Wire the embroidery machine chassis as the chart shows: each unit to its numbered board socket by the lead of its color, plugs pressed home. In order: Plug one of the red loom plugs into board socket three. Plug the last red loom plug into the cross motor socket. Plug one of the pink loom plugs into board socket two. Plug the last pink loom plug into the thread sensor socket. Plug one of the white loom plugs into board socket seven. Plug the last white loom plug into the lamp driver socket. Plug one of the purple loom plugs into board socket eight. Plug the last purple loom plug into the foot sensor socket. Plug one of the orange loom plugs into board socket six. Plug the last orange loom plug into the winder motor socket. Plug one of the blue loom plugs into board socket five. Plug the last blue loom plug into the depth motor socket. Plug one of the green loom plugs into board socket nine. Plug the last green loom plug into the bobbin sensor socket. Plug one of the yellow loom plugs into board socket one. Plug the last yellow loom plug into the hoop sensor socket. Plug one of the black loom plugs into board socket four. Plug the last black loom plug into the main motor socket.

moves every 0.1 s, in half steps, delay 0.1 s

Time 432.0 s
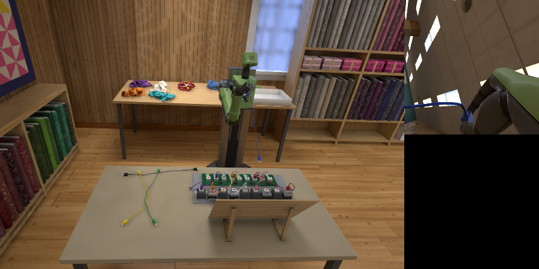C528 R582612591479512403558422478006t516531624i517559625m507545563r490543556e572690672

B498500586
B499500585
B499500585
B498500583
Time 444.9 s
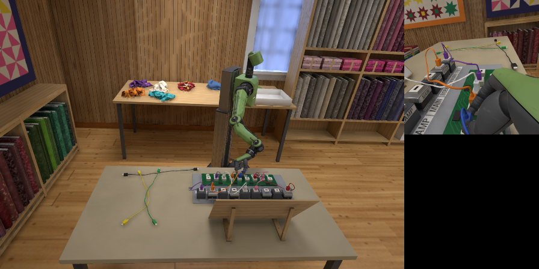C528 R570726550494575434400494502003t514532624i516556625m507545563r490543556e572687649

hold
hold
hold
hold
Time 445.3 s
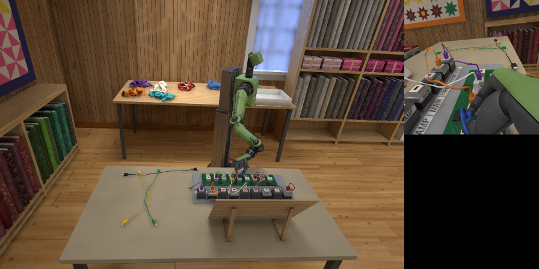C528 R570726550494575434400494502004t514532624i516556625m507545563r490543556e572687649

hold
R500512500501498501500t504528489i505474488
R499514499501496501500t505534485i506468483
R499518499501496501500t506535484
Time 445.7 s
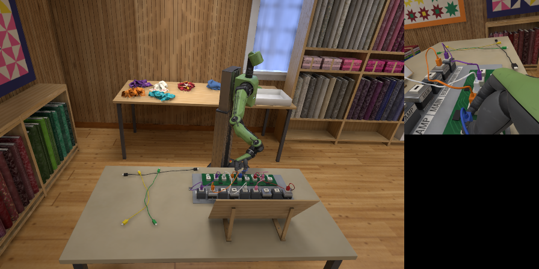C528 R570726550494575434400493501005t514531625i516556625m507545563r490543556e572687649

R497522500501496501500t505535484i506467482
R497524500503496503500
R496526498503494503500
R497530497503494503500
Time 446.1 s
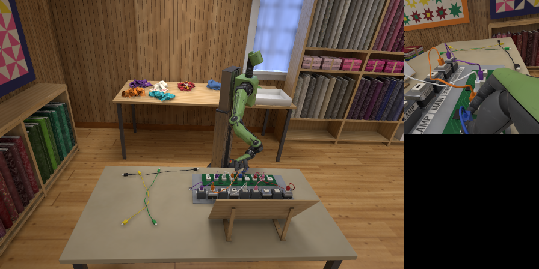C528 R570726550495575434400492498005t515531625i517557626m507545563r490543556e571687649

R497530497
R499526499
hold
hold
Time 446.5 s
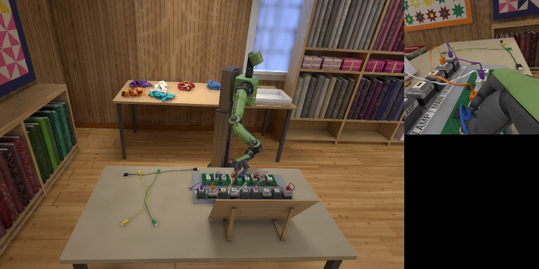C528 R570727550496574433400491496004t516532624i517558626m507545563r490543556e570688650

R499514499503504500500t503532487i505468484m500500501
R499506499503508497500t501520493i502481492m500500502r500498504
R499504499t499501499i499502498m499499506r500497507
Rt500495500i499508499m499499510r500499506
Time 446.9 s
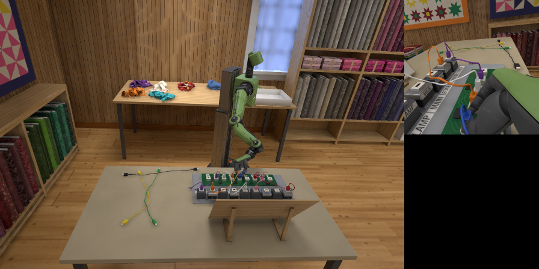C528 R570727549495575434400492499005t514532624i516559626m507545564r490542558e571687649

R496506501500502500500t501494500i499509499r500499506
Rt501494500i500508500m500500505
Ri500503500
R501498504
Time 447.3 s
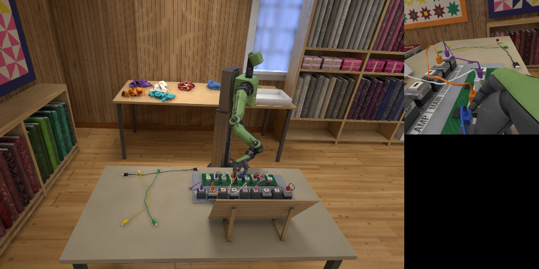C528 R570728549494575434400493500015t515526624i515568625m506544574r490540565e571687649

R502490520504508504500t500499501i500498501
R499480540510516510500
R486458552512522516500i500499500
R481438556508522520500t500498500i500503500
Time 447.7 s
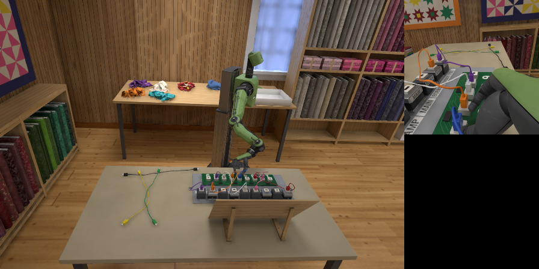C528 R569725555485578439401487508016t515525625i515567626m506544574r490540566e570687650

R516428549495502521500
R560432540484478521500t500499500
R589448545481462515500
R599466555484456512500
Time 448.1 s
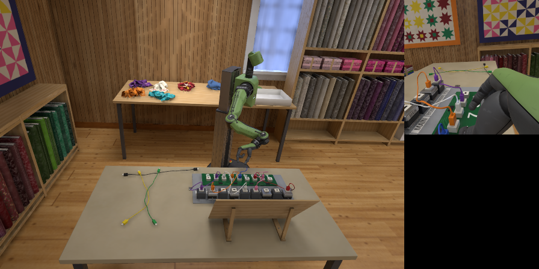C528 R576710565477570433404473505019t515523625i515570626m506544574r490540566e563684650

R597482568488454508500
R594494576493452507500
R587504586497454503500
R578510594501456501500
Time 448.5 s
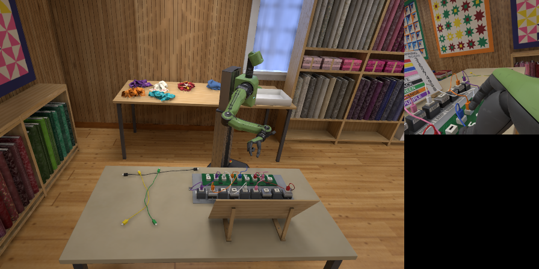C528 R597707580498564423409466474018t515524625i515570626m506544574r490540566e554680652

R566512597504460502500
R555514596506462500500
R541512585507468499500
R529510569508476500500
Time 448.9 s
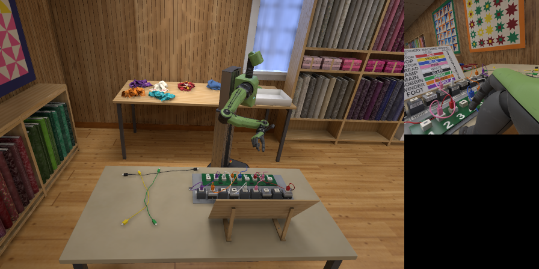C528 R610709601520566427421467449018t515524625i515570626m506544574r490540566e550676653

R517506539
R507504513503496500500
hold
hold
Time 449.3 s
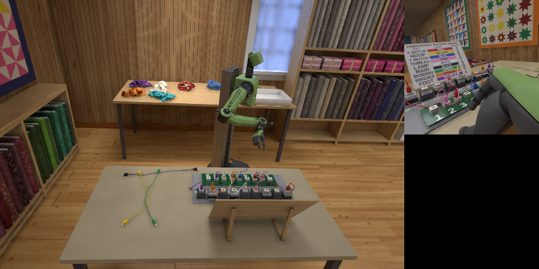C528 R613710608525568431425468442018t515524625i515570626m506544574r490540566e548675653

hold
hold
R503500500
hold
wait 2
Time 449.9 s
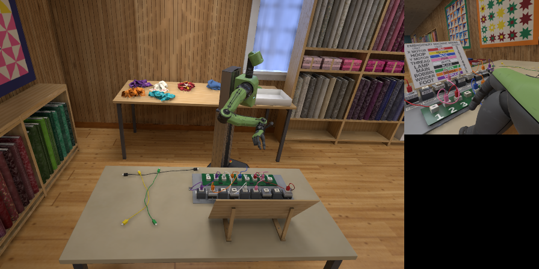C528 R613710608525568431425469442018t515524625i515570626m506544574r490540566e548675653

R500504500
R500516500e500514500
R500532500e500530500
R503546500e499540501
R503550500e499546501
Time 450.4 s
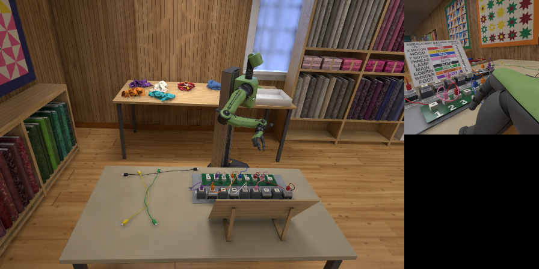C528 R613714608525568431425469442018t515524625i515570626m506544574r490540566e548679653

R501544501500500500500e500544500
R501532501e501538499
R501516501e501520499
hold
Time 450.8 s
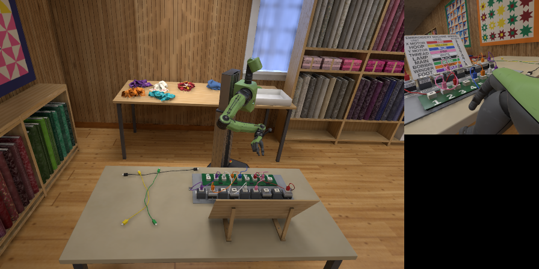C528 R613724608525568431425469441018t515524625i515570626m506544574r490540566e548688653

hold
R487530495506504497500
R475566488509510495500
R459592486514514492500
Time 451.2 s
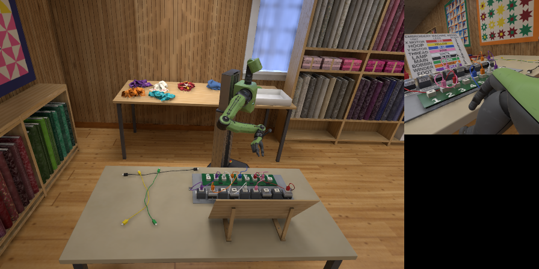C528 R613727607525569432424470442018t515524625i515570626m506544574r490540566e548690654

R451606489517516492500
R442614497517518492500
R436616505516520493500
R430610511514524495500
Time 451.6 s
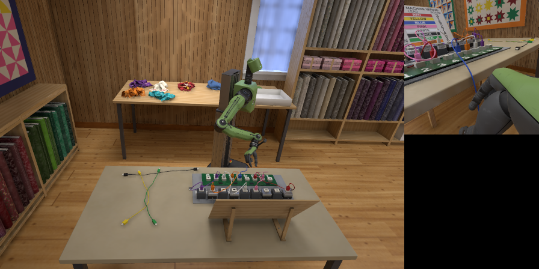C528 R602749605522575438416482449018t515524625i515570626m506544574r490540566e544699661

R426608518513528493500
R426602523510532493500
R433598525509534492500
R461590517509524489500
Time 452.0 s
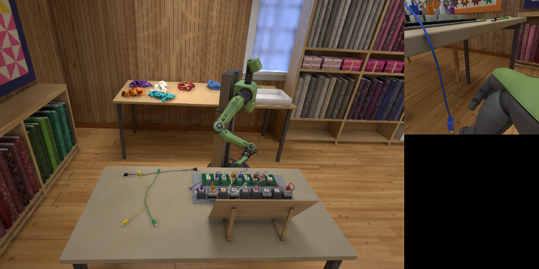C528 R585773609513580442407491466018t515524625i515570626m506544574r490540566e540710671

R487578507509512489500
R500544503504504493500
R501516501501500499500
R501502501
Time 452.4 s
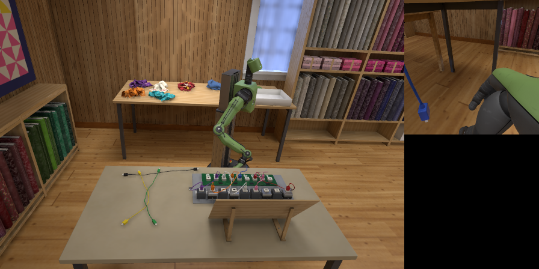C528 R580789611513583445403500477018t515524625i515570626m506544574r490540566e543719677

hold
R499498496497496500500
R489498474496480498500
R480496456496462498500
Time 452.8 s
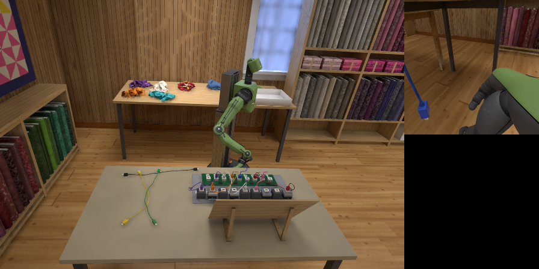C528 R580789611514583445403500476018t515524625i515570626m506544574r490540566e542718677

R483494456499450499500
R494492462503448497500
R512494466504454496500
R524496470504466496500
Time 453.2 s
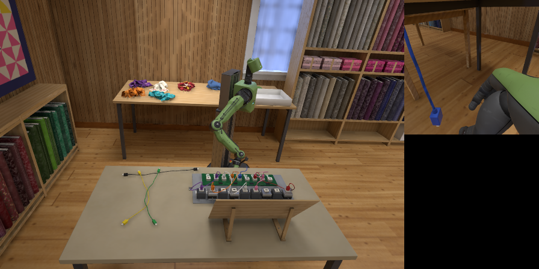C528 R578788602532582453417501445018t515524625i515570626m506544574r490540566e535704671

R518498481501482499500
R506498495500494500500
hold
R500500500
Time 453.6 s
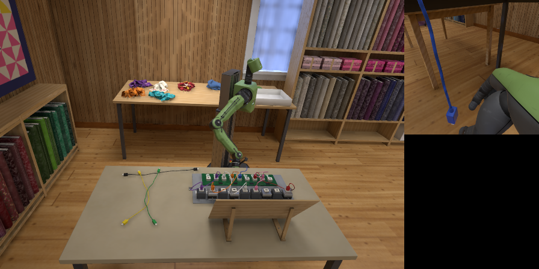C528 R581787598541582461427504432018t515524625i515570626m506544574r490540566e536701668

hold
R500500500
hold
hold
hold
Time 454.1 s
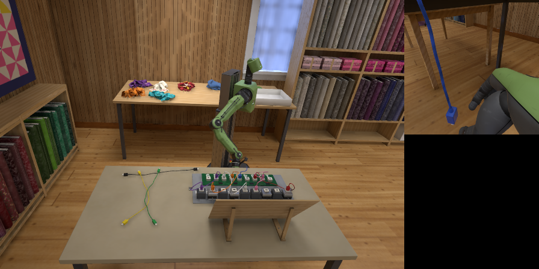C528 R581787598541582460427504432018t515524625i515570626m506544574r490540566e536701668

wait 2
R512498489497500500500
R523496478496502498500
R525496477496502498500
R520496481497500500500
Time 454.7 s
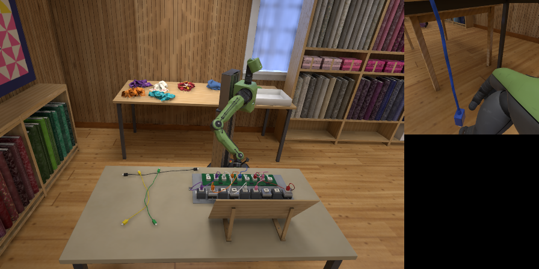C528 R584787595541581459426503433018t515524625i515570626m506544574r490540566e537703668

R512498489
hold
hold
Rt500506500i500495500
Rt500507500i500494500
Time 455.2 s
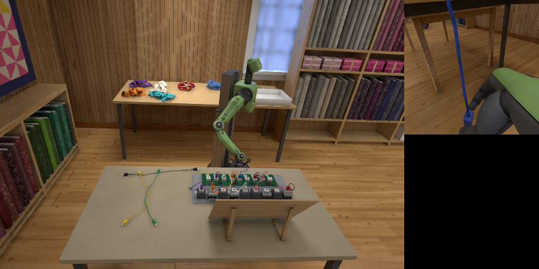C528 R586787592541581458426503432018t515524625i515570626m506544574r490540566e539706669

Rt500507500i500494500
Rt500506500i500494500
Rt500505500i500493500
Rt500506500i501493500
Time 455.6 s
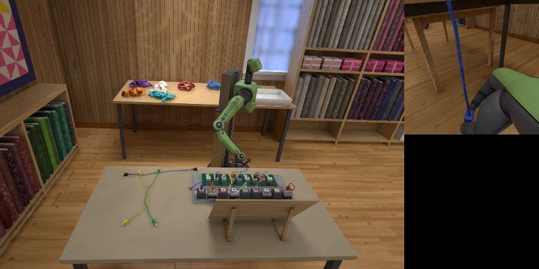C528 R586787592541581458426503432007t515531625i516563626m506544574r490540566e539706669

Rt500504498i501495498
Rt500509496i501491496m500500498r500501498
Rt501514495i502487495m500500497r500500497
Ri502488496m500500497r500500497
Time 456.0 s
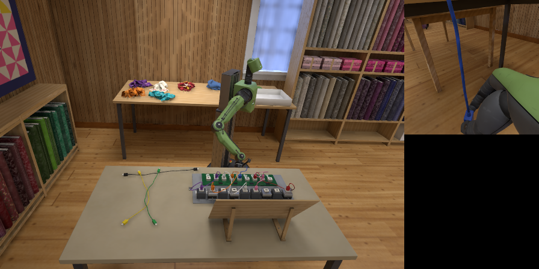C528 R586787592541581458426503432005t515532625i516561626m506544574r490540565e539706669

Rm500500497r500500497
Rm500500497r500500497
Rm500500497r500500497
hold
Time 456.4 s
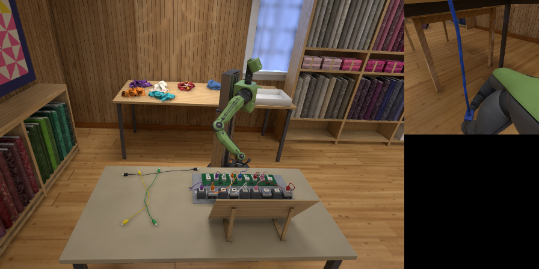C528 R586787592541581458426503432005t515533624i516561626m506544570r490540561e539706669

Rm500500497r500501497
R500498506
R499486528500500503500
R501468551498500507500t502513496m500500497r500501498
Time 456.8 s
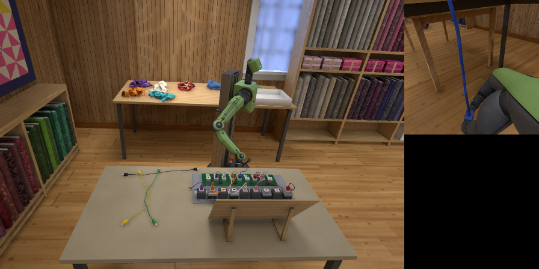C528 R586786594541581458426502433005t515533624i516561626m506544566r490541558e539706668

R514434547492494521500
R532406528485486533500
R546390508479480542500
R551384496476478545500
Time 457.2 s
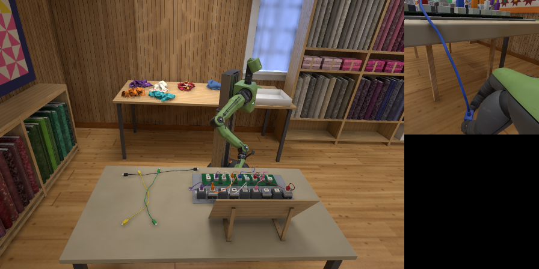C528 R590770601529584454432484428005t515533624i516561626m507544563r490542556e538692662

R551380493473480544500
R551378496472482543500
R549380503472484543500
R545386510473488542500
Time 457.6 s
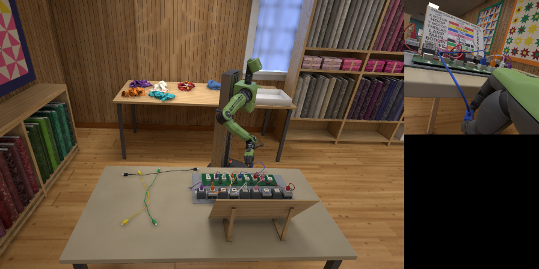C528 R600744600509580441454451426005t516533624i516561626m507544563r490542556e547677651

R536402512475490535500
R526424514481492526500
R514454509490496515500
hold
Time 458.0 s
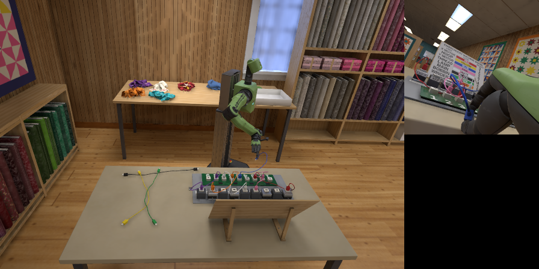C528 R607725603496571430473431433005t516533624i516561626m507544563r490542556e557666645

hold
hold
hold
hold
R500494500e504490499
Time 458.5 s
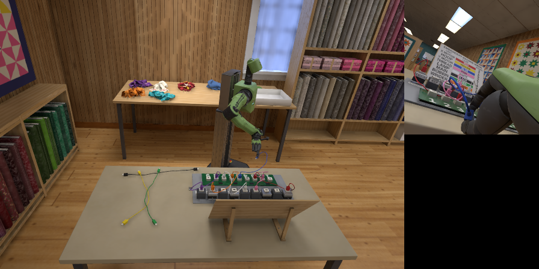C528 R607724603495570429473431433005t516533624i516561626m507544563r490542556e557665645

R500482500e504478499
R500468500e501466499
R500454500e500460500
R499446501e499458501
